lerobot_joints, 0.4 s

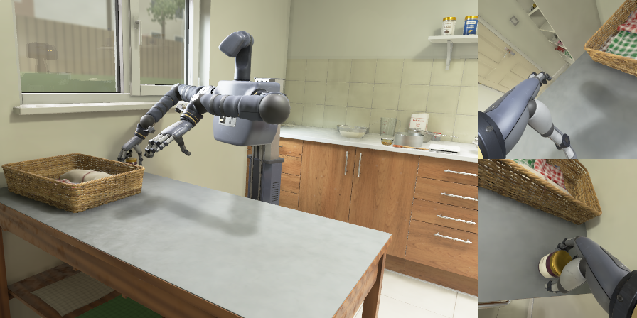R joints 50 98 -81 125 48 -40 54, 385 -423 51, -9 1 -100, 99 -8 -9, 68, tips 15 7 125, 23 91 126, 6 90 125, -10 40 65, -21 39 58. L joints 92 51 -92 131 49 -86 87, 489 163 202, 9 1 -100, -99 -10 -9, 96, tips 15 36 106, 21 -130 107, 4 -130 108, -13 -131 104, -30 -124 84. Torso joints 682. Base. Camera 1057 1263 463, -61 -77 -21, -79 62 4
{"right_j1.pos": 50.4, "right_j2.pos": 97.7, "right_j3.pos": -80.6, "right_j4.pos": 124.8, "right_j5.pos": 47.6, "right_j6.pos": -39.7, "right_j7.pos": 54.3, "right_grip.pos": 71, "right_thumb_x.pos": 15.0, "right_thumb_y.pos": 7.1, "right_thumb_z.pos": 124.8, "right_index_x.pos": 23.4, "right_index_y.pos": 91.1, "right_index_z.pos": 125.9, "right_middle_x.pos": 6.0, "right_middle_y.pos": 90.0, "right_middle_z.pos": 125.4, "right_ring_x.pos": -9.7, "right_ring_y.pos": 40.3, "right_ring_z.pos": 64.6, "right_little_x.pos": -21.0, "right_little_y.pos": 39.2, "right_little_z.pos": 58.4, "left_j1.pos": 92.3, "left_j2.pos": 50.8, "left_j3.pos": -91.6, "left_j4.pos": 130.9, "left_j5.pos": 49.1, "left_j6.pos": -86.5, "left_j7.pos": 87.4, "left_grip.pos": 100, "left_thumb_x.pos": 15.5, "left_thumb_y.pos": 36.2, "left_thumb_z.pos": 105.8, "left_index_x.pos": 21.2, "left_index_y.pos": -129.7, "left_index_z.pos": 107.1, "left_middle_x.pos": 3.6, "left_middle_y.pos": -130.1, "left_middle_z.pos": 108.1, "left_ring_x.pos": -12.5, "left_ring_y.pos": -130.9, "left_ring_z.pos": 104.3, "left_little_x.pos": -30.4, "left_little_y.pos": -124.2, "left_little_z.pos": 84.4, "t1.pos": 682.3, "forward.pos": 0.0, "left.pos": 0.0, "turn_left.pos": 0.0}

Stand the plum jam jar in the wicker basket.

{"right_j1.pos": 50.5, "right_j2.pos": 97.8, "right_j3.pos": -80.4, "right_j4.pos": 124.8, "right_j5.pos": 48.1, "right_j6.pos": -39.9, "right_j7.pos": 54.1, "right_grip.pos": 77, "right_thumb_x.pos": 15.0, "right_thumb_y.pos": 2.1, "right_thumb_z.pos": 124.8, "right_index_x.pos": 23.4, "right_index_y.pos": 91.1, "right_index_z.pos": 124.8, "right_middle_x.pos": 6.0, "right_middle_y.pos": 90.9, "right_middle_z.pos": 125.4, "right_ring_x.pos": -9.7, "right_ring_y.pos": 40.3, "right_ring_z.pos": 65.6, "right_little_x.pos": -21.0, "right_little_y.pos": 39.2, "right_little_z.pos": 59.4, "left_j1.pos": 92.3, "left_j2.pos": 50.8, "left_j3.pos": -91.6, "left_j4.pos": 130.9, "left_j5.pos": 49.1, "left_j6.pos": -86.5, "left_j7.pos": 87.4, "left_grip.pos": 100, "left_thumb_x.pos": 15.6, "left_thumb_y.pos": 36.5, "left_thumb_z.pos": 106.3, "left_index_x.pos": 21.1, "left_index_y.pos": -129.3, "left_index_z.pos": 106.9, "left_middle_x.pos": 3.7, "left_middle_y.pos": -129.6, "left_middle_z.pos": 107.8, "left_ring_x.pos": -12.6, "left_ring_y.pos": -131.1, "left_ring_z.pos": 104.2, "left_little_x.pos": -30.5, "left_little_y.pos": -125.4, "left_little_z.pos": 82.8, "t1.pos": 682.4, "forward.pos": 0.0, "left.pos": 0.0, "turn_left.pos": 0.0}
